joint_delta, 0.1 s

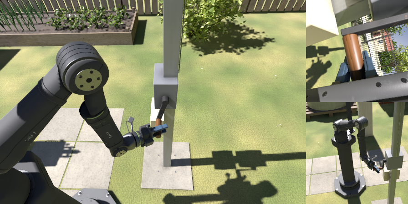R joints -78 68 107 3 -76 -85, 154 588 769, 25 95 -16, 13 13 98, 28. Camera 467 276 1462, -51 42 -75, 67 74 -4

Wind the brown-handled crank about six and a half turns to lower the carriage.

R495503506503487498472
